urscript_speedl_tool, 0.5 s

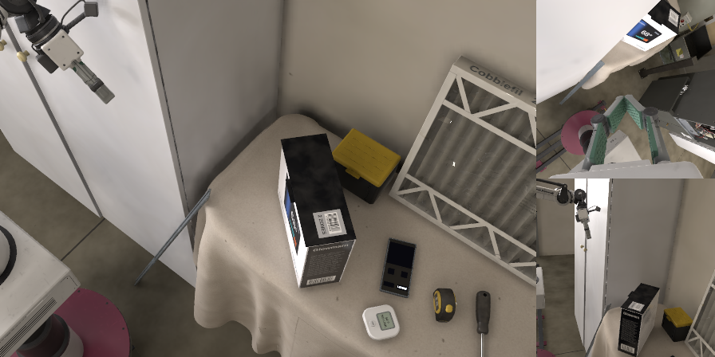R -298 896 722, 54 80 -25, 45 -52 -72, 0. Camera 2233, 2 86 51, 100 -3 0

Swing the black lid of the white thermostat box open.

speedl(in_tool([-0.035, -0.031, 0.168, -0.67, 0.45, 0.43]), a=5)
rq_move(255)
